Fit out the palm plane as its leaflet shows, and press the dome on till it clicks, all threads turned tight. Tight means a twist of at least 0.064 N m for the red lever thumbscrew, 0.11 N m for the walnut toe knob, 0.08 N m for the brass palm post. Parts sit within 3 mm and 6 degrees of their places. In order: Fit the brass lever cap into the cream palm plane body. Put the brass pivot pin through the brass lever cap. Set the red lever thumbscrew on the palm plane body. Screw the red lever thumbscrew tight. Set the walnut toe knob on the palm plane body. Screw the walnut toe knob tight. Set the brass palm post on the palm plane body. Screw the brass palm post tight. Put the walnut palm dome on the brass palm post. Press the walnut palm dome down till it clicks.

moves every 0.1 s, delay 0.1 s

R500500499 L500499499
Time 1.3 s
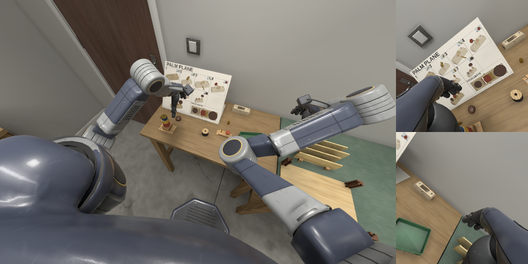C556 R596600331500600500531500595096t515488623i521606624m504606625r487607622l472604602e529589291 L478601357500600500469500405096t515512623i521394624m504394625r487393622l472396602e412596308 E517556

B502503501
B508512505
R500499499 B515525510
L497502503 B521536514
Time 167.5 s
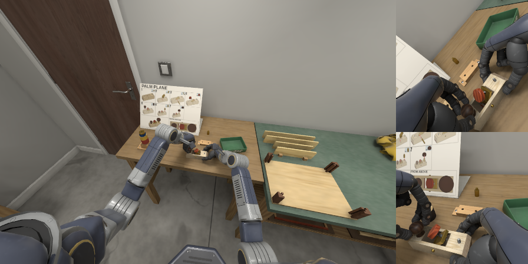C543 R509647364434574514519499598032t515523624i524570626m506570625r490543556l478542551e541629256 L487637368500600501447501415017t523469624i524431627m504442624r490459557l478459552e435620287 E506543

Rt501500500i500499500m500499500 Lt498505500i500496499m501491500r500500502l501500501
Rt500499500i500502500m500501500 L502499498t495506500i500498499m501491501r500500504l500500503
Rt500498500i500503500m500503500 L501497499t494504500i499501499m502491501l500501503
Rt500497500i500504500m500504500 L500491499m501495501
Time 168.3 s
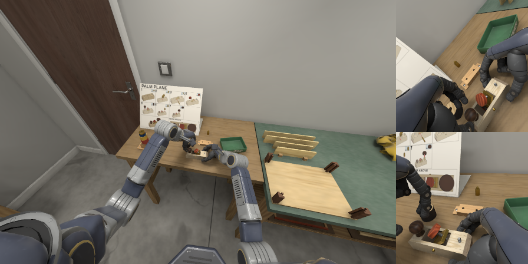C543 R509647364434574513519500598052t515513624i524580626m506580625r490540558l478539553e541629255 L487629367500600501447501415031t516476625i523430625m507430625r490459563l479462557e435617292 E506543

R511487497r500501505 L500462499
R513479497l500501503 L499467499r500500502l500499501
R512471497r500501503 L501477499
R509465497r500500502l500500502e493495513 L501487499
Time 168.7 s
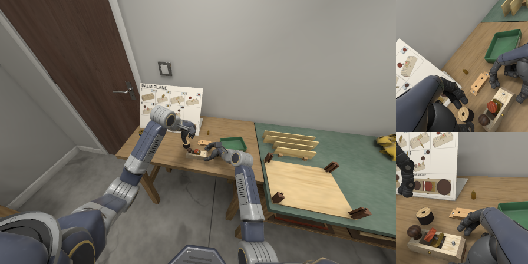C543 R513640363434574513519500598055t515512624i524581626m506581625r490541563l478540557e541629257 L487614367500600501447501415030t515476625i523430625m507430625r490459565l479461559e434611299 E506543

R504461498l500500501
R501465499r500499501l500500501
R501475499r500499501
R500486499
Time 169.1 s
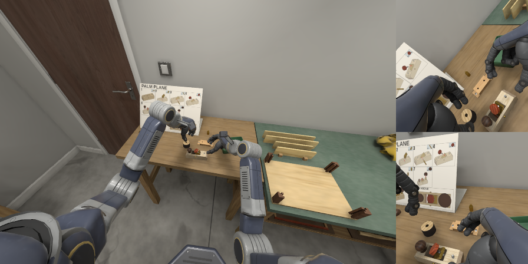C543 R515624363434574513519500598055t515512624i524581626m506581625r490541565l478540559e538626263 L487612367500600501447501415030t515476625i523430625m507430625r490459566l479461559e434610300 E506543

R500495499l501499501
hold
hold
R500499499
L500499499 B500506499
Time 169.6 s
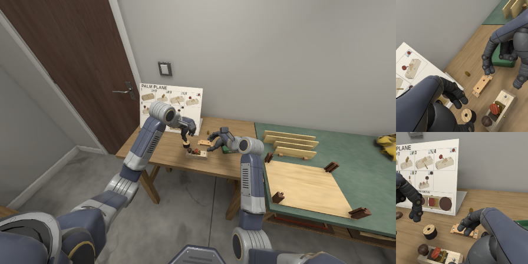C543 R515622363434574513519500598055t515512624i524581626m506581625r490540566l479539560e538626264 L487612367500600501447500415030t515476625i523430625m507430625r490459566l479461559e434610300 E506543

B501516496
B501526493
B502536491
B503545490
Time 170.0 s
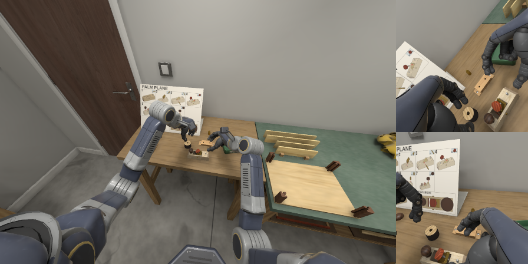C543 R514622363434574513519500598055t515512624i524581626m506581625r490540566l479539560e534626264 L487612367499600501447500415030t515476625i523430625m507430625r490459566l479461559e430610301 E506543

B503552488
B503557487
B503560486
B503561485
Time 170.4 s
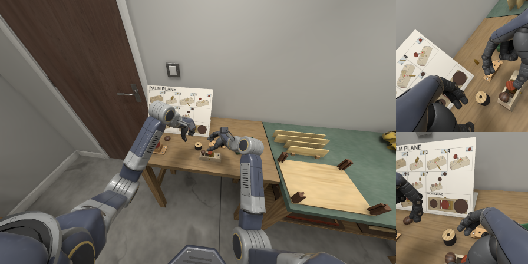C543 R515622363434574513519500598055t515512624i524581626m506581625r490540566l479539560e538626264 L487612367500600501447500415030t515476625i523430625m507430625r490459566l479461559e434610300 E506543

B504560485
B504557486
B503552488
B502546490
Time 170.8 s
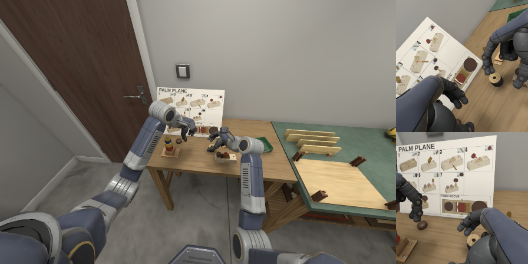C543 R515622363434574513519500598055t515512624i524581626m506581625r490540566l479539560e536626264 L488612367500600501447501415030t515476625i523430625m507430625r490459566l479461559e432610301 E506543

B502538491
B501528493
B501517496
B501507498
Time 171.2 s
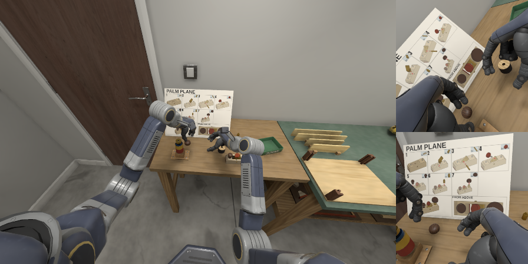C543 R516622363435574513519500598055t515512624i524581626m506581625r490540566l479539560e540626263 L488612367500600501447501415030t515476625i523430625m507430625r490459566l479461559e436610300 E506543

hold
hold
hold
hold
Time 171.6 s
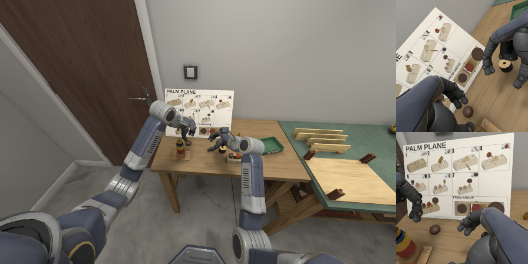C543 R515622363434574513519500598055t515512624i524581626m506581625r490540566l479539560e537626264 L487612367500600501447500415030t515476625i523430625m507430625r490459566l479461559e433610300 E506543

hold
hold
hold
hold
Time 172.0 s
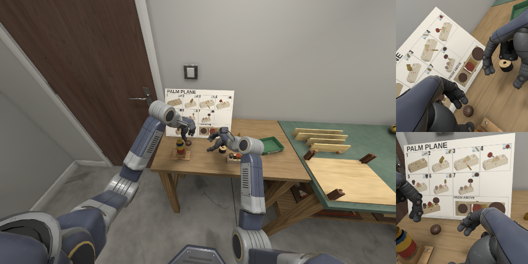C543 R515622363434574513519500598055t515512624i524581626m506581625r490540566l479539560e538626264 L487612367500600501447501415030t515476625i523430625m507430625r490459566l479461559e434610300 E506543

R506500503500500498500t500509500i500492500m500491500 L507502498500498498500t500508499i500493500m500492500
R512502509500499496500t500512500i500488500m500488500 L515507496499496496500t500512499i500489500m500488500
R522505519499498491500t500512500i500489500m500489500 L528513494497493492500
R532507528498498487500t500504499i499497499m500498499 L540519493496489488500t500506500
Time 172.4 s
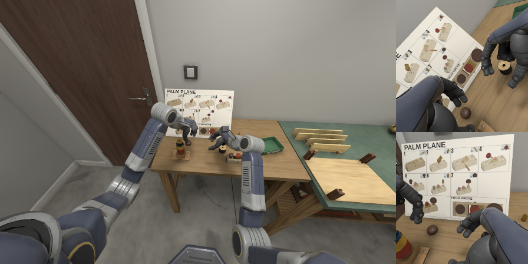C543 R519623366438577512518499598037t515520625i524572626m506572626r490540566l479539560e539624269 L492614366505600499451502413047t515484624i523422625m507421625r490459566l479461559e437612298 E506543

R538508534498498484500t501514497i499492498m500493498r500500498l500500498 L547523492496486485500
R541509536498497482500t499500500i500498500m500499500r499500500l500501500 L550525491496484484500
R541509536498497481500t500509498i500493499m500494499r500500499l500500499 L551526490495484483500
R541510536498497480500t499495501i500502501m500501501r500500501l500500501 L551526489495484483500
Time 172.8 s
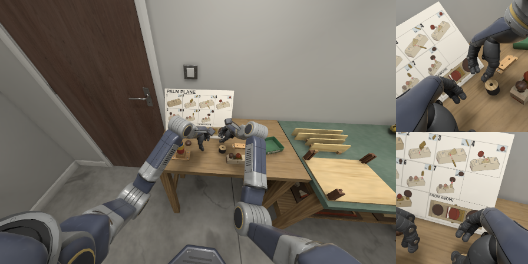C543 R536628381458591506514500599023t515528623i524566625m506567625r490540565l479539559e543614285 L514625363528596495472504404054t515488624i524419625m507418625r490459566l479461559e446619291 E506543

R541510537499497480500t500497501m500502501 L548524490496485484500
R541510537499497481500m500503501 L543521491497487486500
R538509535499498482500 L531515493498491490500
R534508531499498484500 L519510495499494494500
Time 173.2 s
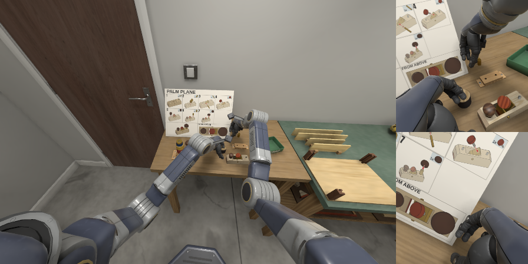C543 R558634399489599500508501600028t515525624i523568626m506568625r490540566l479539560e551600298 L536636358550587498494501400054t515488624i524419625m507418625r490459566l479461559e453623285 E506543

R524506521500499489500 L508504497
R514503512501500494500
R505501505501500497500
hold
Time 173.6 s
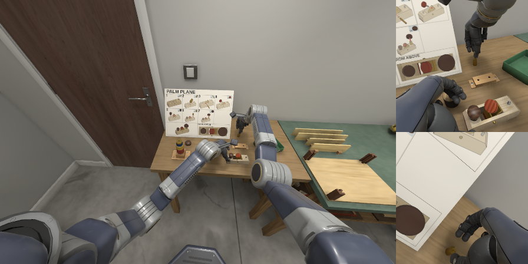C543 R566636406500600499507501600028t515525624i523568626m506568625r490540566l479539560e556590303 L538637358552585499497501400054t515488624i524419625m507418625r490459566l479461559e454623284 E506543

hold
hold
hold
R498499499
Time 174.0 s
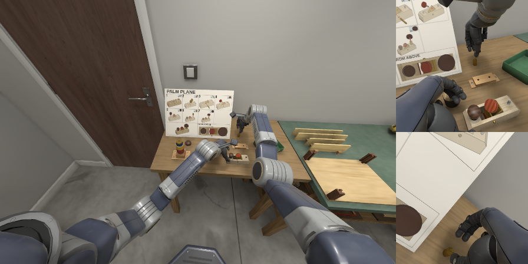C543 R566636406500600500507500600028t515525624i523568626m506568625r490540566l479539560e556591303 L538637358552585499496501400054t515488624i524419625m507418625r490459566l479461559e454623284 E506543

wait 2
R499499498
hold
R499499498
R500500498t500503500i500498500m500499500
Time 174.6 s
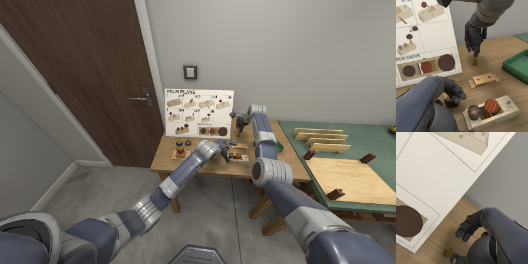C543 R566636406500600500507500600028t515525624i523568626m506568625r490540566l479539560e556591303 L538637358552585499496501400054t515488624i524419625m507418625r490459566l479461559e454623284 E506543

R500504498t500507499i500496499m500497499r500500499l500500499
R501509498t500503500i500498500m500499500r500501500l501500500
R502514498t500506499i500497499m500497499r500500499l500500499
R502515497t500499500i501500500m500499500r500500501l500500501
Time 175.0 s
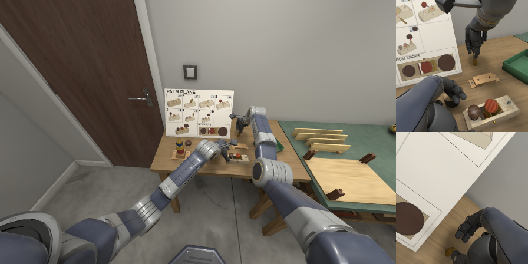C543 R566640406500600500507500600020t515530624i523565625m506566625r490540566l479539559e556591303 L538637358552585499496501400054t515488624i524419625m507418625r490459566l479461559e454623284 E506543

R500514497t500498500i500501500
R499511498
R499507498
R500502499t500503500i500496500m500496500
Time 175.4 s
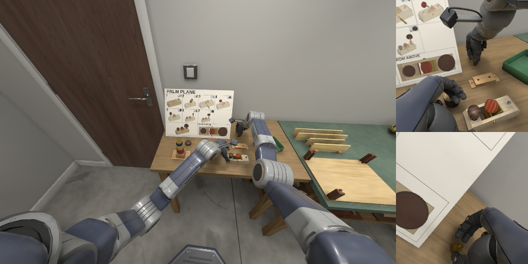C543 R567645406500600500507500600022t515529624i523566625m506566625r490540566l478539560e556592302 L538637358552585499496501400054t515488624i524419625m507418625r490459566l479461559e454623284 E506543

R500501498500501500500
R499499498t500504500i500496500m500496500
R499499498500500500500t500503500i500496500m500496500
Rt500503500i500496500m500496500
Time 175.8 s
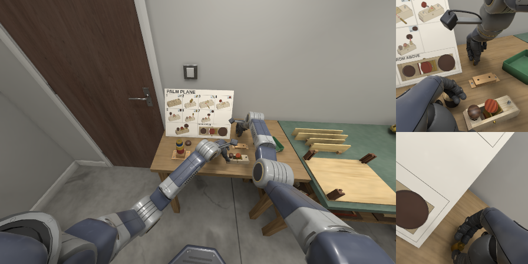C543 R567646406500600499507501600013t515532624i524561625m506561625r490540566l478539560e557592302 L538637358552585499496501400054t515488624i524419625m507418625r490459566l479461559e454623284 E506543

Rt500503500i500495500m500496500
Rt500499500i500495500m500501500
Ri500495500m500501500
hold
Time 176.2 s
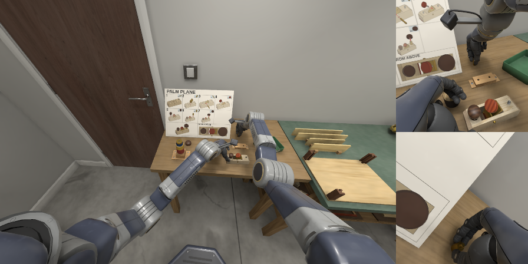C543 R567646406500600499507501600011t515532624i524556626m506560625r490540566l478539560e557592303 L538637358552585499496501400054t515488624i524419625m507418625r490459566l479461559e454623284 E506543

Rt500506499i500499499m500497499r500500499l500500499
Rt501509498i499498499m500495499r500500497l501500497
Rt500507499i499499499m500496499
Rt500506498i499498499r500500497
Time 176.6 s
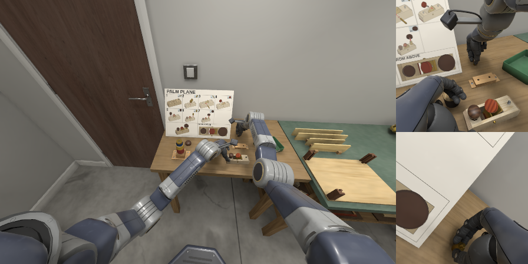C543 R567646406500600499507501600008t515534624i523554625m506559626r490540564l479539558e557592303 L538637358552585499496501400054t515488624i524419625m507418625r490459566l479461559e454623284 E506543

R500498497t500507498i499497499m500495498r500500497l501500497
Rt500508498r500500497
Rt500508498m499494498r500500497
Rt500509498i500497499r500500497l500500498
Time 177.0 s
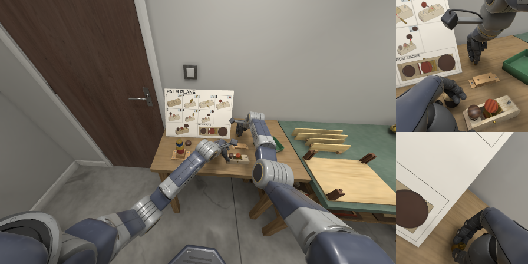C543 R567646406500600499507501600007t515534624i523554625m506559626r490540561l479539555e556592302 L538637358552585499496501400054t515488624i524419625m507418625r490459566l479461559e454623284 E506543

Ri500496498m499493497l500500498
Rt500510497r500501497l500501498 L500500499t500496500i500503500m500504500
R499496498i499497499m500492497 L501502499t500492500m500502500
R499493497t500510497l500501499 L503505499500500499500t500497500m500503500e499498503
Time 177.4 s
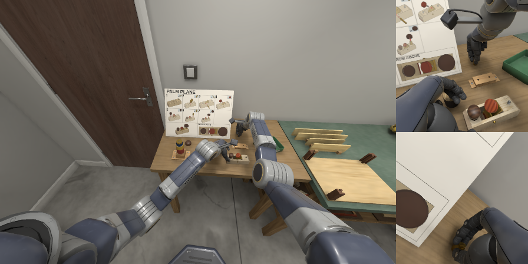C543 R567645406500600499507501600006t515535624i523552624m506559626r491541557l479540552e556592302 L538637358552585499496501400048t515485624i523421625m507421625r490459566l479461559e454623284 E506543

R499488494500497500500t500510497r499501499l500501499 L506510499t500493500i500503500m500503500
R499484487500494500500m500491496 L508513499t500502500i500501500m500501500
R499484475500486500500t500511497r499501499l500501499 L508513498
R498486463500478500500t500512496r500502499 L507511498i500499500
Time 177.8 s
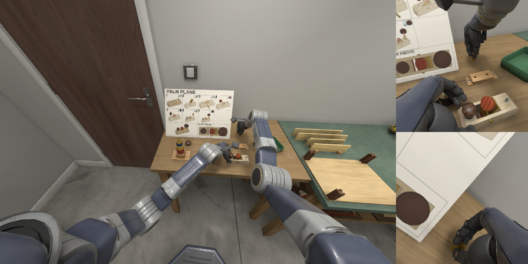C543 R566640400500600500496500600006t515535624i523552625m506559626r490541557l478541551e555599298 L542643358553585498496500400045t515483624i523423625m506422625r490459566l479461559e455623284 E506543

R498487455500472500500 L505508499500500500500
R498488450500468500500 L503504499t500496500i500504500m500504500
R498489449499467501500m499490495 Lt500495500i500505500m500505500
R498490449499467501500 Lt500495500i500505500
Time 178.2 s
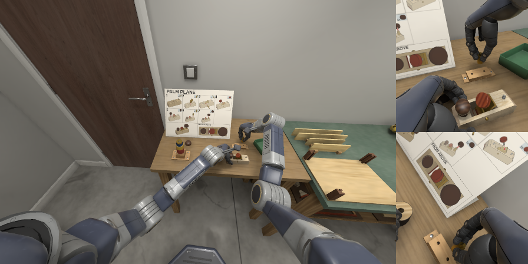C543 R565635379501600500452500588006t515535624i523552625m506559626r490543556l478542551e557610290 L543645358553585498496500400041t515481624i523426625m506425625r490459566l479461559e455623284 E506543

R497490450499467500500 Lt500496500i500505500m500505500
R498491453499470500500 Lt500496500i500505500m500505500
R498496463499477501500 Lt500501500i501500500
R498501475499484501500 L499500499t500493499i500503499m500502499
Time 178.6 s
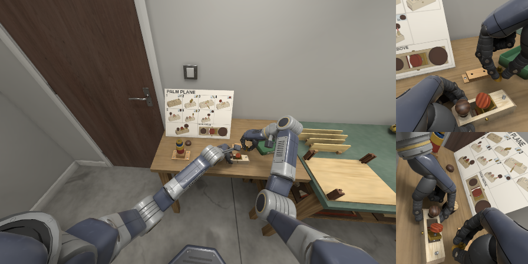C543 R564632360500600501420500560006t515535624i523552625m505559626r490543556l478542551e560614285 L543645358553585498496500400035t515480625i524429626m507429625r490459566l479461559e455623285 E506543

R499503486499492501500 Lt501480495i499509498m499507497r500500498l500499498
R500503495499497500500 Lt503468490i498515496m499513495r500500497l501500497
Lt503467489i498516496m499514495l501500497
R499500499 Lt503467488i498518495m500516494r500500497l501500498
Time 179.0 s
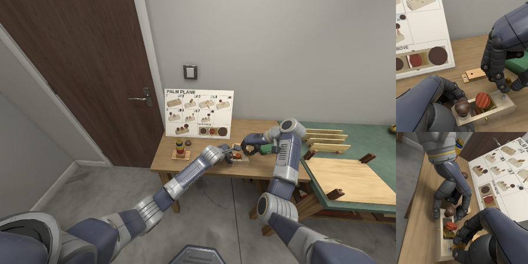C543 R564633357500600500416500554006t515535624i523552625m505559626r490543556l478542551e561615284 L543645358553585498496500400032t515477624i524430625m506430625r491459563l479461557e455623285 E506543

Lr499500497l500500498
Ll500500498
L499501499r500500497l500500498
L499502499
Lr500499497l500499498
hold
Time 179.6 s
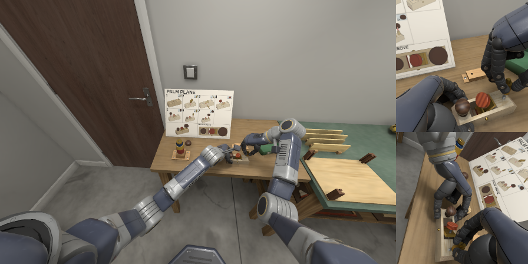C543 R564633357500600500416500554006t515535624i523552625m505559626r490543556l478542551e561615284 L543645358553585499496501400032t516477624i524430625m507430625r490459558l479460553e455623284 E506543

hold
Lr500499499l500499499
hold
R499499500
Rt499512496i500498499 Lr500499499l500499499
R499500500
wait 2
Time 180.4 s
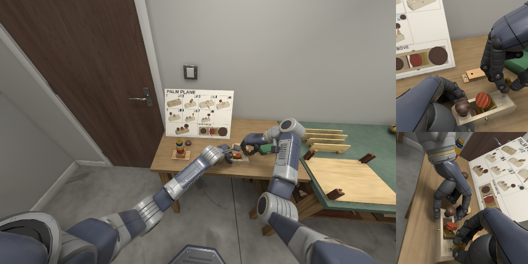C543 R564633357500600500416500554005t515535624i523552624m505559626r490543556l478542551e561615284 L543645358553585499496501400032t516477624i524430625m507430625r490457556l478458551e455623284 E506543

R500500498501500501500
R500501497502500501500
R500502496503500501500
R499503496503500501500
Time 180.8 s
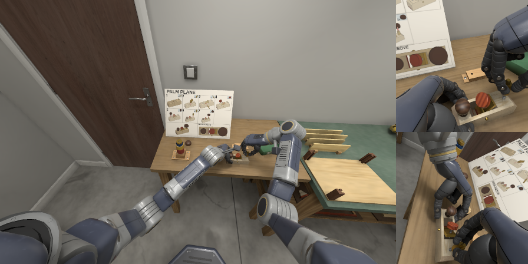C543 R564634357499600503416498553005t515535624i523552624m505559626r490543556l478542551e561616282 L543645358553585499496501400032t516477624i524430625m507430625r490457556l478458551e455623284 E506543

R499504497503500501500
R499504498
R499504499t498512496i500499500m500489495
R499502499
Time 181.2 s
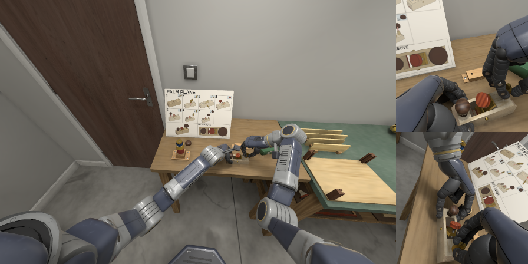C543 R564636356498600505416495553005t515535624i524552624m505559626r490543556l478542551e560618280 L543645358553585499496501400032t516477624i524430625m507430625r490457556l478458551e455623285 E506543

hold
Rt498508498i499500500m500492496
R500500500
hold
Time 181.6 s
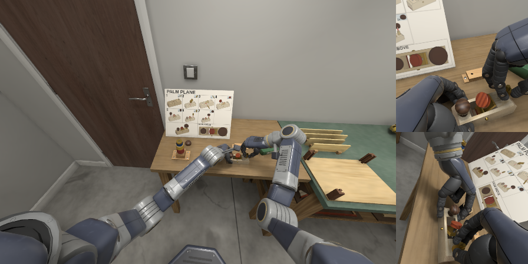C543 R564636356498600505416495553006t514534625i523553625m506559626r490543556l478542551e560618280 L543645358553585499496501400032t516477624i524430625m507430625r490457556l478458551e455623285 E506543

Rt499509497
R500499500499501499500
R500500500498501499500
R500500501497500499500t499510497i500498500m500490495
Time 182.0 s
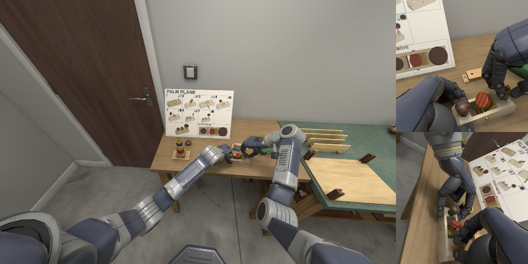C543 R564637356499600503416497554006t514535624i523553625m506559626r490543556l478542551e560617281 L543645358553585499496501400032t516477624i524430625m507430625r490457556l478458551e455623285 E506543

R500501501497500499500t500511496i500498499m500489495
Rt500512496
R500501500499504499500
R500501500499523500500e487511489
